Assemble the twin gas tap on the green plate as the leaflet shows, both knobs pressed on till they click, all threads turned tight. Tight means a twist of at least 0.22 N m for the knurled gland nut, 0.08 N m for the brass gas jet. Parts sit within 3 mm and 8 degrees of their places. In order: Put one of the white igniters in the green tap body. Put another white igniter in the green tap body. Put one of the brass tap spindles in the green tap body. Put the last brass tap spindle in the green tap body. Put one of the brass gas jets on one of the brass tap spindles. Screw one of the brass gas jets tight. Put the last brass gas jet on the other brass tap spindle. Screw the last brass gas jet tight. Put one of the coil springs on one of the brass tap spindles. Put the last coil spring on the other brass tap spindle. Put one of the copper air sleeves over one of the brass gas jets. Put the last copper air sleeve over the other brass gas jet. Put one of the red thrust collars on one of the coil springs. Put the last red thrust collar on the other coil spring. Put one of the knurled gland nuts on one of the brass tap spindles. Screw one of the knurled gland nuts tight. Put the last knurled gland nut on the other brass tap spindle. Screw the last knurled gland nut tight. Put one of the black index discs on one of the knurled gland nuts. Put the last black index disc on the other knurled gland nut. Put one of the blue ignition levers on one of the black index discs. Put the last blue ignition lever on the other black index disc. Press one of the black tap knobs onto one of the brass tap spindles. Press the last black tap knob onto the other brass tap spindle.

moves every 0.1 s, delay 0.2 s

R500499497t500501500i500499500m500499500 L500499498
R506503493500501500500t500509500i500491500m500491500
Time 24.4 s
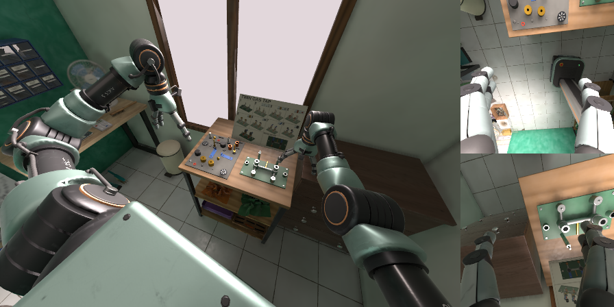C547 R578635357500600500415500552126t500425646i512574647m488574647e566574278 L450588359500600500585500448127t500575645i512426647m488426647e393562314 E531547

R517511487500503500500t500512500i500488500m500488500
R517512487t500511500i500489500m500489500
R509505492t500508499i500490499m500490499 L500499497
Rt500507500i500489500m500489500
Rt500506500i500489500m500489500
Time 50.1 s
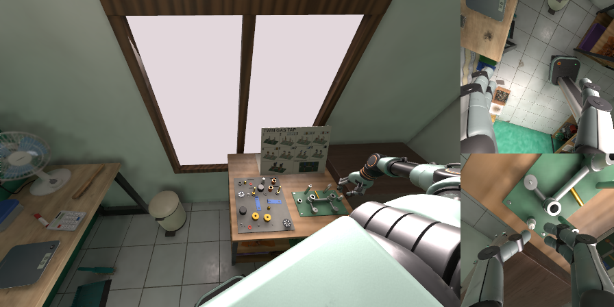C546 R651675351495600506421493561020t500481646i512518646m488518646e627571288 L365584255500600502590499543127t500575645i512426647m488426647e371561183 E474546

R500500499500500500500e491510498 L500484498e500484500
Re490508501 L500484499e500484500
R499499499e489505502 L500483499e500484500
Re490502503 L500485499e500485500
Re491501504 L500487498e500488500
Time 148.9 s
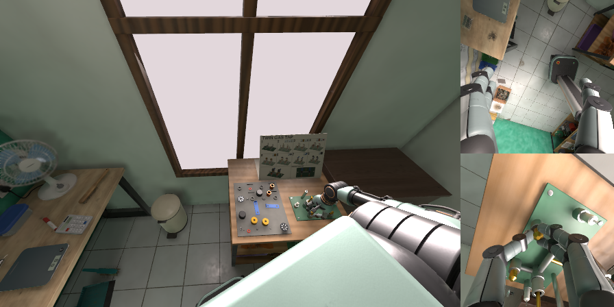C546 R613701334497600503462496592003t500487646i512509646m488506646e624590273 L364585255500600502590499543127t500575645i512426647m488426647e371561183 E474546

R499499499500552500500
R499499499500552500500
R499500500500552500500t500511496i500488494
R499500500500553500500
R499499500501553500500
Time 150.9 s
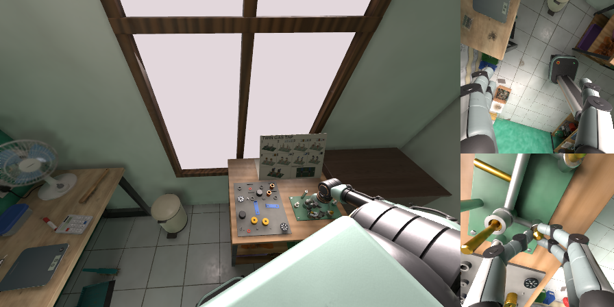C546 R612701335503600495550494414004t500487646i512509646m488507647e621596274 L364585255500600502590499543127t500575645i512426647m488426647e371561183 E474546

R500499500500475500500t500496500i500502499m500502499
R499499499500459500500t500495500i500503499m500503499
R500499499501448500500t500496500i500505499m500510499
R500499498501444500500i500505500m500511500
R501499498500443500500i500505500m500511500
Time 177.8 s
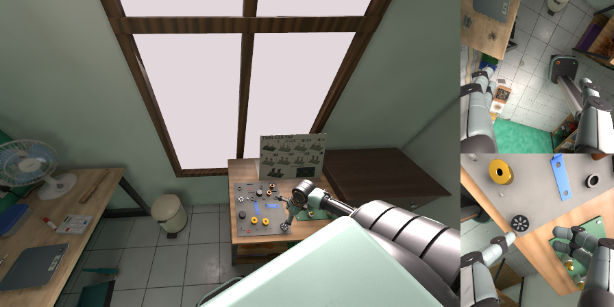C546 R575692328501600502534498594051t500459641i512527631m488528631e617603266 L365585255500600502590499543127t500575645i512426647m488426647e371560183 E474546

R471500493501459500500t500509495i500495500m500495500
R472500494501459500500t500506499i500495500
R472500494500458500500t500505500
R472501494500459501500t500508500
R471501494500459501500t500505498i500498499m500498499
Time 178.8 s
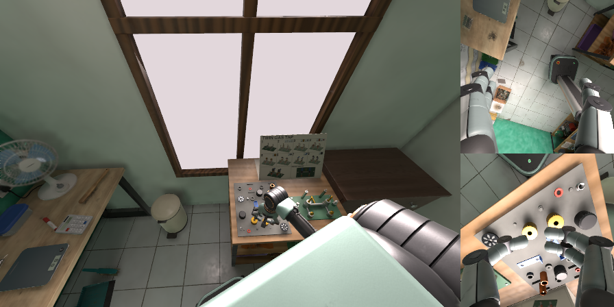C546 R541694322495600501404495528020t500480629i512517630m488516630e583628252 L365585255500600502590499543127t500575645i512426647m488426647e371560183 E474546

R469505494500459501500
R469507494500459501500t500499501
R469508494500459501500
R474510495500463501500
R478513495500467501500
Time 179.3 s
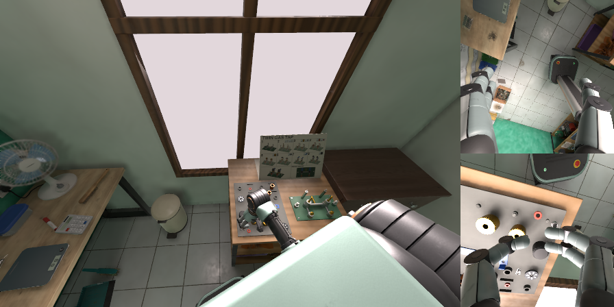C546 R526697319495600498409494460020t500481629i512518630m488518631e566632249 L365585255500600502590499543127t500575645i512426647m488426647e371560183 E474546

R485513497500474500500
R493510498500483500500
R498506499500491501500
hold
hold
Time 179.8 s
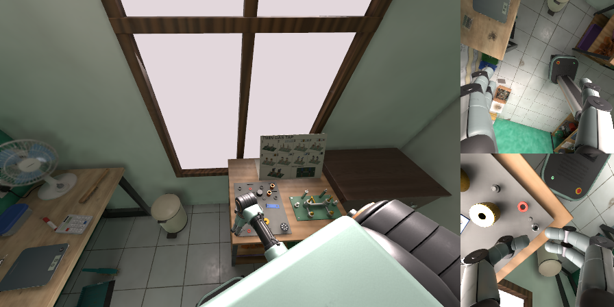C546 R517703317496600494439493421021t500481629i512518630m488518631e553633249 L365585255500600502590499543127t500575645i512426647m488426647e372560183 E474546

hold
hold
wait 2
R502499500
hold
hold
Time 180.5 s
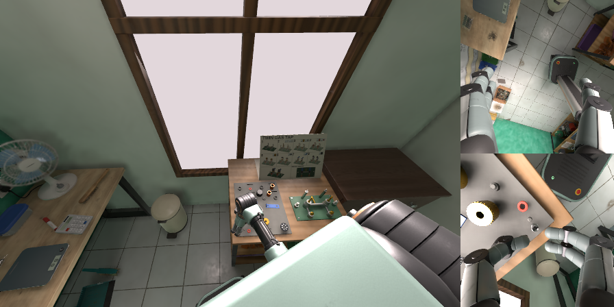C546 R517704317496600495439493421021t500481629i512518630m488518631e553633249 L365585255500600502590499543127t500575645i512426647m488426647e372560183 E474546

hold
R503507500
R503514500
R503518500
R502518500
R502513500
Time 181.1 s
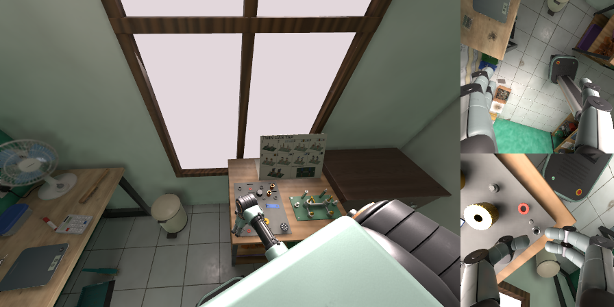C546 R517707317496600494439493421021t500481629i512518630m488518631e554633250 L365585255500600502590499543127t500575645i512426647m488426647e372560183 E474546

R501507500
R501503500
hold
Rt500504500i500496500m500496500
Rt500505500m500495500
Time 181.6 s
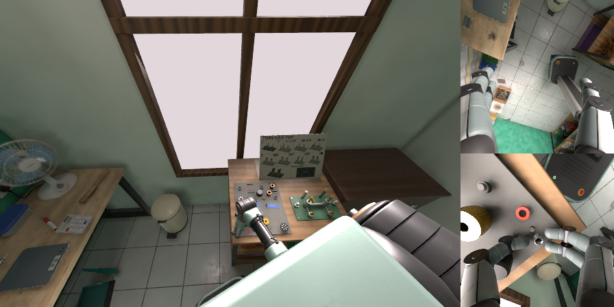C546 R517713317496600495439493421020t500481629i512518630m488518631e554633252 L365585255500600502590499543127t500575645i512426647m488426647e371560183 E474546

Ri500495500m500495500
Rt500504500i500495500m500495500
Ri500496500m500495500
Rt500503500i500495500m500495500
Rt500503500i500495500m500495500
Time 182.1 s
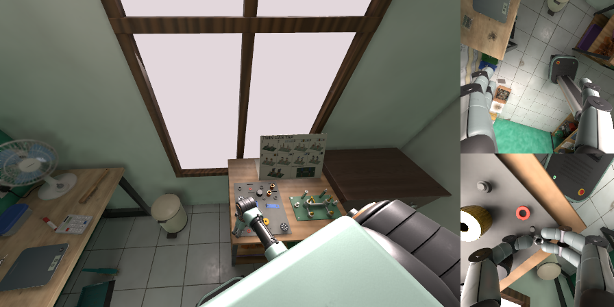C546 R517713317496600495439493421010t500486629i512513630m488512631e554633252 L365585255500600502590499543127t500575645i512426647m488426647e371560183 E474546

Rt500504500m500495500
Rt500499500i500495500m500495500
Rt500499500i500499500m500499499
Rt500502499i500499499m500498498
Ri500499499
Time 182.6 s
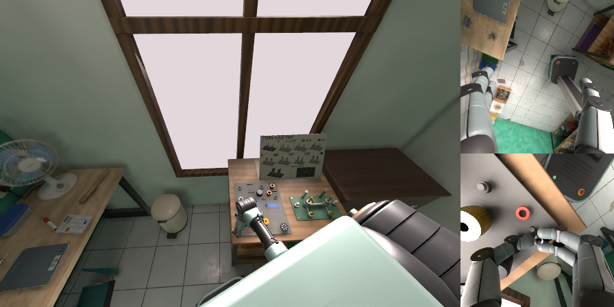C546 R517713317496600495439493421003t500487629i512508631m488507632e554633252 L365585255500600502590499543127t500575645i512426647m488426647e371560183 E474546

Ri500498499m500498499
R501497500t500503499
R501494500
R501490499
R501487499
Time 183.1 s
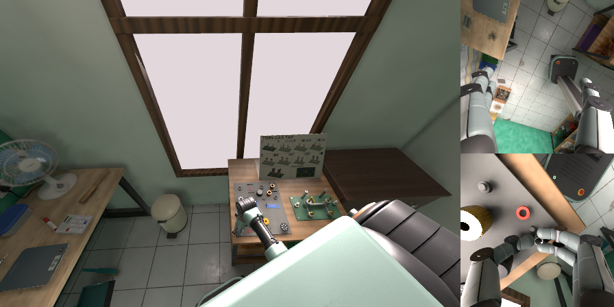C546 R517712317496600495439493421002t500488629i512508631m488507631e554633251 L365585255500600502590499543127t500575645i512426647m488426647e371560183 E474546

R501484500
R501483500
R501487499
R501491499
R501495500
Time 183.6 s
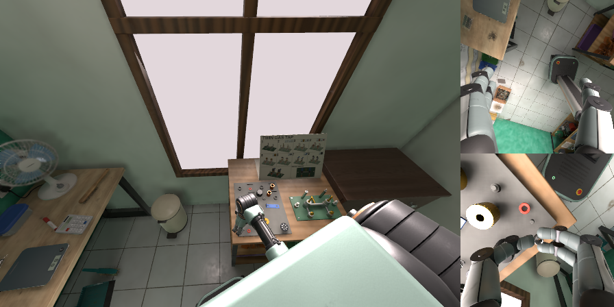C546 R517704317496600495439493421002t500488629i512508631m488507631e554633250 L365585255500600502590499543127t500575645i512426647m488426647e371560183 E474546

R501497500
hold
hold
R513496504500502499500
R526491509500505499500
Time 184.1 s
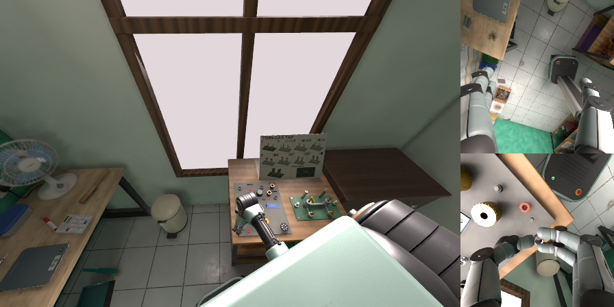C546 R517703317496600495439493421002t500488629i512508631m488507631e554633249 L365585255500600502590499543127t500575645i512426647m488426647e371560183 E474546

R540487514500507500500
R551484518500509501500
R555484520500510501500
R557484521499510500500
R556485521500511500500
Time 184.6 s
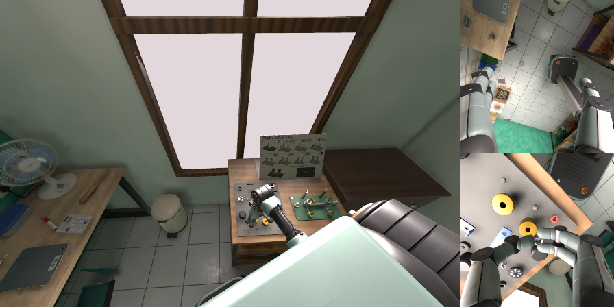C546 R539696325496600495428494431002t500488629i512508631m488507631e579629258 L365585255500600502590499543127t500575645i512426647m488426647e371560183 E474546

R558486520500512500500
R557487519500511500500
R559487519500511500500
R557488518500512501500
R558489518500512501500
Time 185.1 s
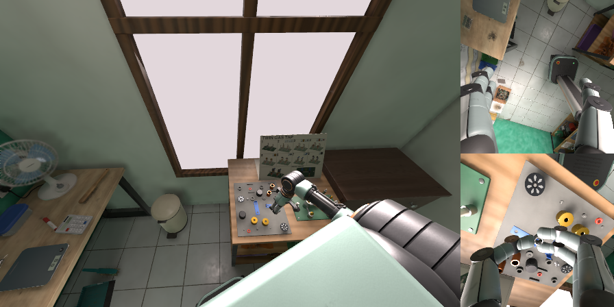C546 R570689337495600496415494447002t500488629i512508631m488507631e611608272 L365585255500600502590499543127t500575645i512426647m488426647e371560183 E474546

R559490517500511500500
R560490516500511500500
R560491515500512500500
R561493514500512500500
R560495512500511500500
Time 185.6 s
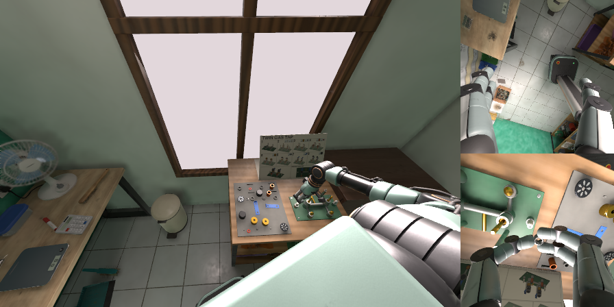C546 R599684345494600497407493465002t500488629i512508631m488507631e623587281 L365584255500600502590499543127t500575645i512426647m488426647e371560182 E474546

R560496510501510499500
R556499506501509499500
R550503502500508500500
R538505497500506500500
R523505495500503499500
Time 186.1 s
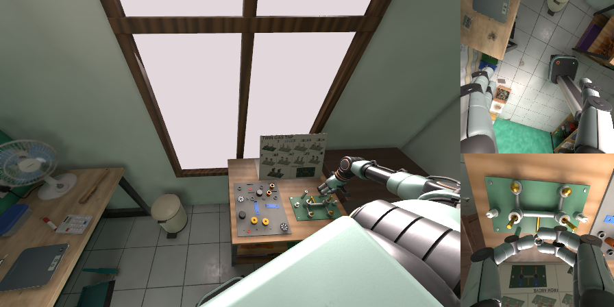C546 R631682351493600499401493484002t500488629i512508631m488507631e625580286 L365584255500600502590499543127t500575645i512426647m488426647e371560182 E474546

R511503496
hold
R500499498
hold
R500499499500501500500
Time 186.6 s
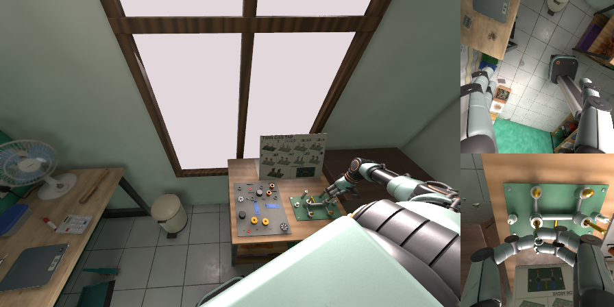C546 R640685350493600499401493488002t500488629i512508631m488507631e622585286 L364584255500600502590499543127t500575645i512426647m488426647e371560182 E474546

hold
R500500499
R500502498
R500504498
R500505499
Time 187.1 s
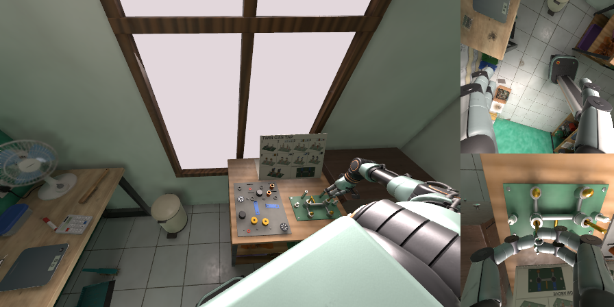C546 R640685350493600498401493489002t500488629i512508631m488507631e622586286 L364584255500600502590499543127t500575645i512426647m488426647e371560182 E474546

R500504500
R500504499
R500504499
R500502499
R500500499
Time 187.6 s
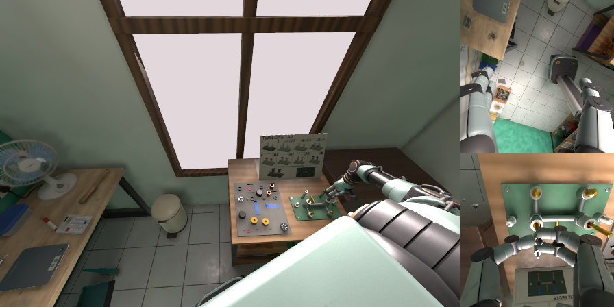C546 R640688350493600498401493489002t500488629i512508631m488507631e620589286 L364584255500600502590499543127t500575645i512426647m488426647e371560182 E474546

hold
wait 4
R500498498
hold
R500499499
hold
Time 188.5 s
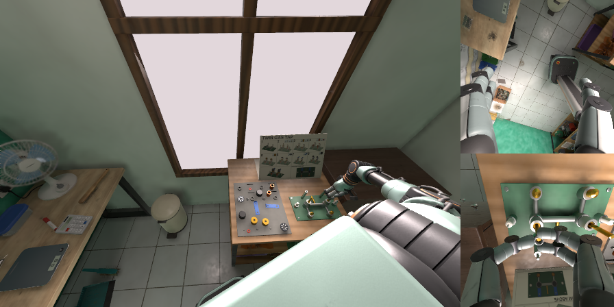C546 R640688350493600498401493489002t500488629i512508631m488507631e621589286 L364584255500600501590499543127t500575645i512426647m488426647e371560182 E474546

hold
R500505499
R500513499
R500518499
R500519499
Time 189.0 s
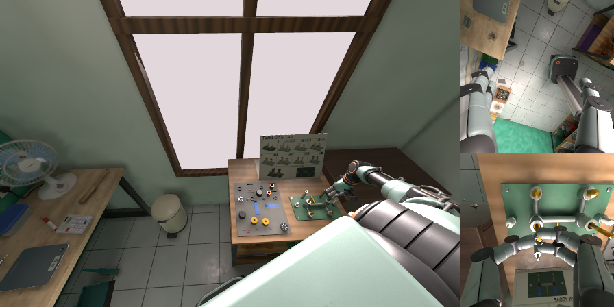C546 R640689350493600499401493489002t500488629i512508631m488507631e620590286 L364584255500600502590499543127t500575645i512426647m488426647e371560183 E474546

R500515499501500500500
R500509499
R500504499
hold
hold
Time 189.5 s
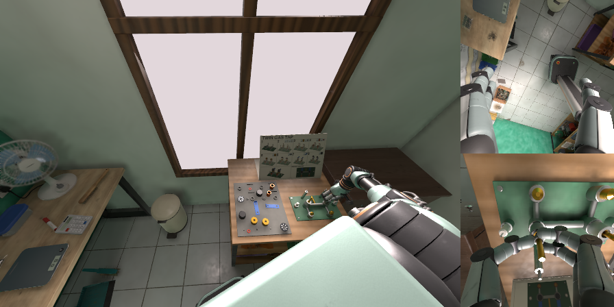C546 R640698350493600499401493489002t500488629i512508631m488507631e613598290 L365584255500600502590499543127t500575645i512426647m488426647e371560182 E474546

hold
Rt500502499i500499499m500499499
Rt500498499i500503499m500503499
Rt500494501i500508500m500509500
Rt500493501i500509500m500510500
Rt500495500i500508500m500509500
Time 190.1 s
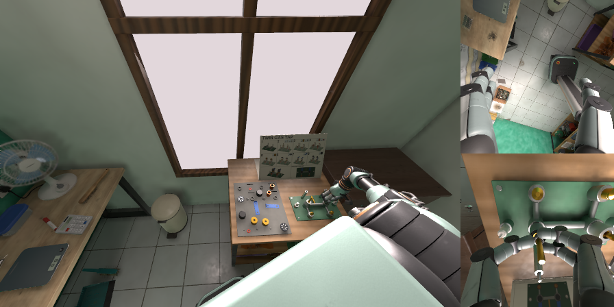C546 R640698350493600499401493489004t500487629i512509630m488508630e613599290 L365584255500600501590499543127t500575645i512426647m488426647e371560182 E474546

Rt500497500i500504500m500504500
hold
hold
R501493499
R501481499
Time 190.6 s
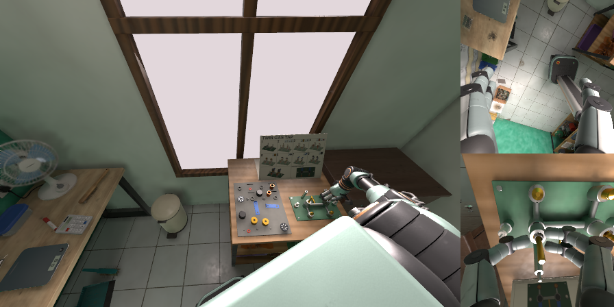C546 R640698350493600499401493489019t500481629i512518630m488518630e613599290 L365584255500600502590499543127t500575645i512426647m488426647e371560182 E474546

R500470500i500501500m500501500
R499464499500498500500
R489465501500493501500
R474471504500486501500
R459482505500481501500
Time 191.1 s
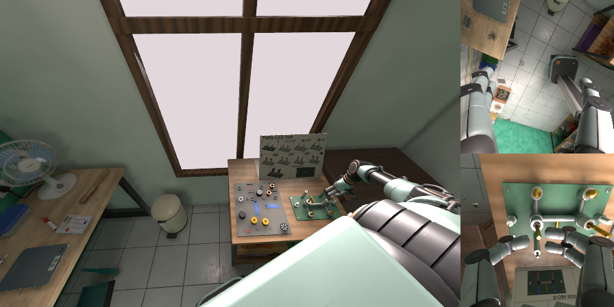C546 R639685350494600499401494487020t500481630i512518630m488518630e621588286 L364584255500600502590499543127t500575645i512426647m488426647e371560183 E474546

R447494505499477501500
R444503506500476500500
R443507506500475500500
R443511505500475500500
R442514505500475501500
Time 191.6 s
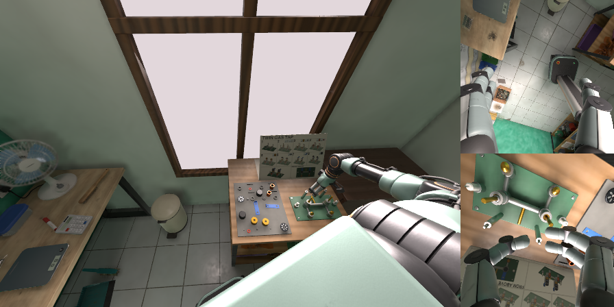C546 R611681353495600496416493446020t500481630i512518630m488518631e622586286 L365585255500600501590499543127t500575645i512426647m488426647e371560182 E474546

R443516504500475501500
R443517503500475500500
R445518503501476500500
R444519503501476500500
R444518502500476500500
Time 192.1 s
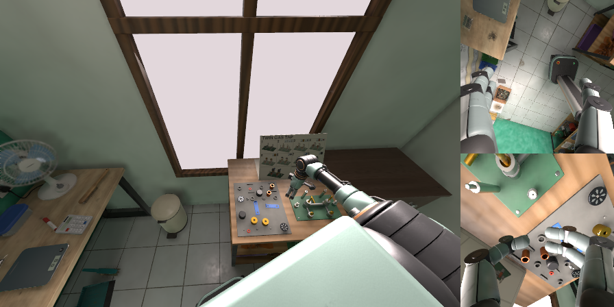C546 R580690356496600494451493413020t500481630i512518630m488518631e602612285 L365584255500600501590499543127t500575645i512426647m488426647e371560182 E474546

R443518501500477500500
R444517501500479500500
R445515502500480500500
R447513502501482500500
R450510502501485500500
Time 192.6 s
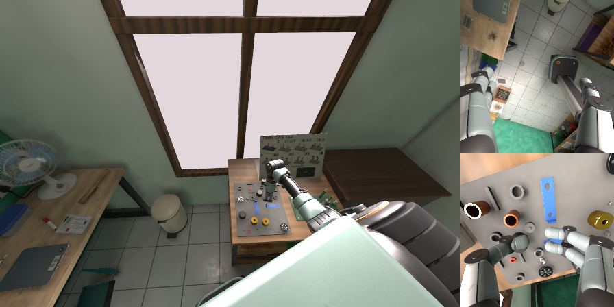C546 R552699357499600492487492401020t500481630i512518630m488518631e579624287 L365585255500600501590499543127t500575645i512426647m488426647e371560182 E474546

R460506501500489500500
R472502501500493500500
R484500501501496500500
R495500500
hold
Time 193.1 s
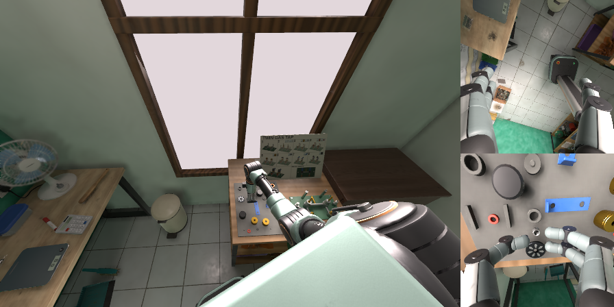C546 R530703359501600493510493401020t500481630i512518630m488518631e556627290 L365585255500600502590499543127t500575645i512426647m488426647e372560182 E474546

hold
hold
hold
hold
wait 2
R502506500
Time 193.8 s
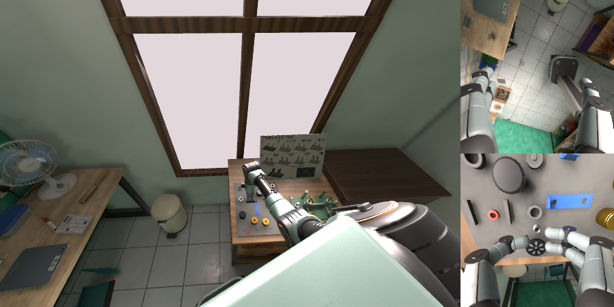C546 R529704359501600493510493401020t500481630i512518630m488518631e556627290 L365585255500600502590499543127t500575645i512426647m488426647e372560182 E474546

R502513500
R500517500
R500518499
R501513499
R501506500
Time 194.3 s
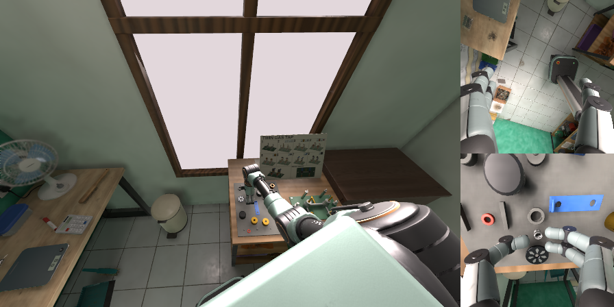C546 R529711359501600493510493401020t500481630i512518630m488518631e554626292 L365585255500600502590499543127t500575645i512426647m488426647e371560182 E474546

R501503499
hold
Rt500499500
Rt500504500i500496500m500496500
Rt500505500i500495500m500495500
Rm500495500
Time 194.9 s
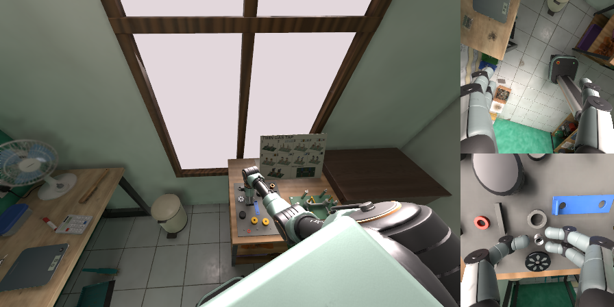C546 R529713359501600493510493401021t500481629i512518630m488518631e553625293 L365585255500600502590499543127t500575645i512426647m488426647e371560182 E474546

Rt500503500i500495500m500495500
Rt500503500i500495500m500495500
Ri500495500m500495500
Rt500503500i500495500m500495500
Rt500504500i500495500m500495500
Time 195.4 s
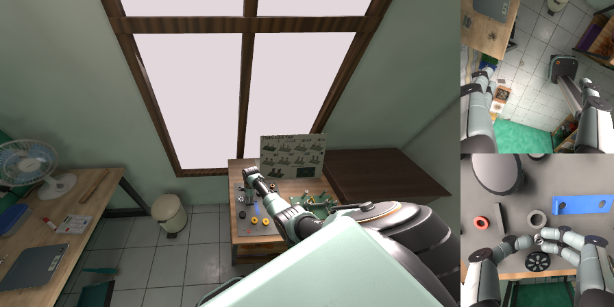C546 R529713359501600493510493401008t500486629i512511630m488511631e553625292 L365585255500600502590499543127t500575645i512426647m488426647e371560182 E474546

Rt500499500i500495500m500500499
Rt500500499i500499499m500499499
Rt500501498i500499498m500499498
Rt500502499m500498499
R501499500
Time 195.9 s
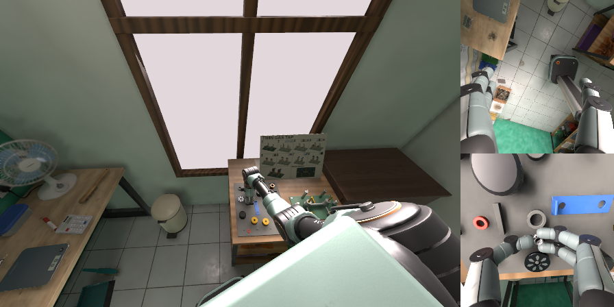C546 R529713359501600493510493401004t500487629i512508631m488508630e553626293 L365585255500600502590499543127t500575645i512426647m488426647e371560182 E474546

R501496500
R501493500
R501490500
R501487499
R501483499
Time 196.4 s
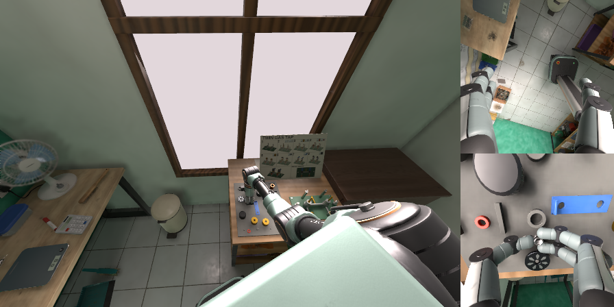C546 R529711359501600493510493401003t500488629i512508630m488508630e554626292 L365585255500600502590499543127t500575645i512426647m488426647e371560182 E474546

R501482500
R501487500
R501491499i500498500
R501494499
hold
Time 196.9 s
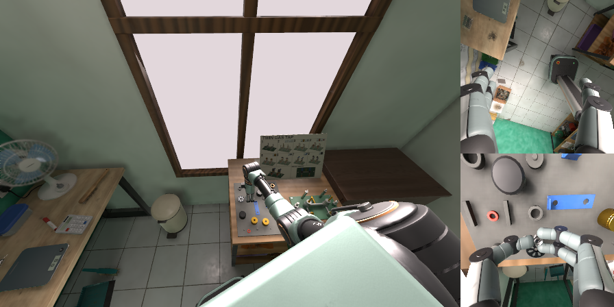C546 R529704359501600493510493401003t500488629i512508630m488508630e556627290 L365584255500600502590499543127t500575645i512426647m488426647e371560182 E474546

Ri500498499m500498500
Rt500502500
R503499500
R513499499500504501500
R526497497500508501500t500503499m500498499
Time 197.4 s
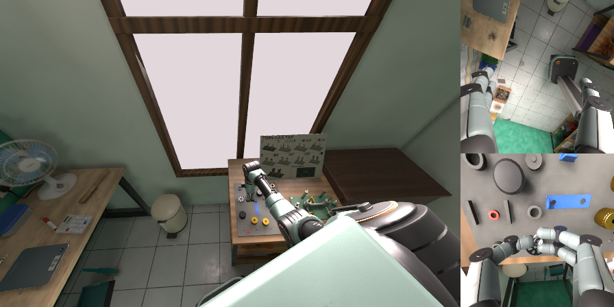C546 R529703358501600493510493401003t500488629i512508631m488507630e556627290 L365585255500600502590499543127t500575645i512426647m488426647e371560182 E474546

R541493494500514500500
R552488493500521500500
R557484492500527500500
R558482492499530501500
R558480493499532501500
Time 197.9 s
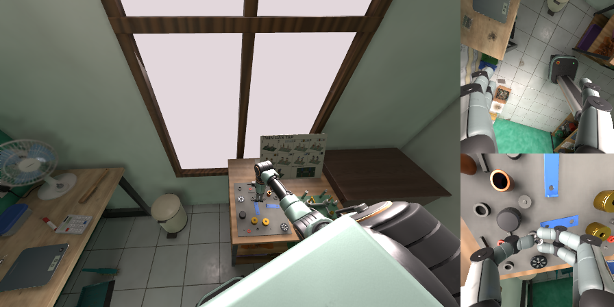C546 R549699356499600493484493402002t500488629i512508631m488507631e578625285 L365584255500600502590499543127t500575645i512426647m488426647e372560182 E474546

R556480493500532500500
R557480493500534500500
R557482492500534500500
R558484492500533500500
R558487492500532500500
